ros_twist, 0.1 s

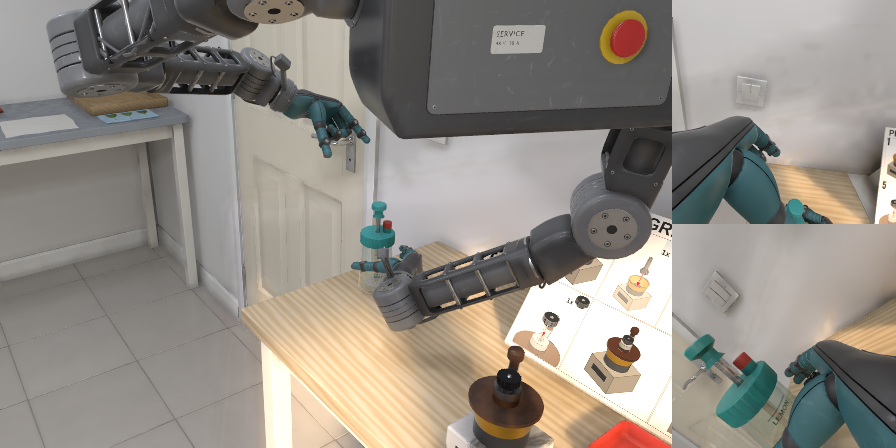R 438 2 72, 91 34 -24, 35 -94 1, 96, tips 15 -13 123, 21 106 124, 4 106 125, -12 107 122. L 473 70 306, -54 -44 -72, -62 78 -1, 71, tips 15 12 123, 15 -104 124, 7 -44 74, -10 -40 66. Base. Camera -594 312 635, 89 -19 -41, -20 -98 1

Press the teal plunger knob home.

right_twist: {linear: {x: -0.111, y: -0.047, z: 0.036}, angular: {x: 0.00, y: 0.00, z: 0.00}}
right_gripper: {position: 0.096}
right_thumb: {thumb_x: 0.000, thumb_y: 0.000, thumb_z: 0.000}
right_index: {index_x: 0.000, index_y: 0.000, index_z: 0.000}
right_middle: {middle_x: 0.000, middle_y: 0.000, middle_z: 0.000}
right_ring: {ring_x: 0.000, ring_y: 0.000, ring_z: 0.000}
left_twist: {linear: {x: 0.000, y: 0.000, z: 0.000}, angular: {x: 0.00, y: 0.00, z: 0.00}}
left_gripper: {position: 0.072}
left_thumb: {thumb_x: 0.000, thumb_y: 0.000, thumb_z: 0.000}
left_index: {index_x: 0.000, index_y: 0.000, index_z: 0.000}
left_middle: {middle_x: 0.000, middle_y: 0.000, middle_z: 0.000}
left_ring: {ring_x: 0.000, ring_y: 0.000, ring_z: 0.000}
cmd_vel: {linear: {x: 0.000, y: 0.000}, angular: {z: 0.00}}
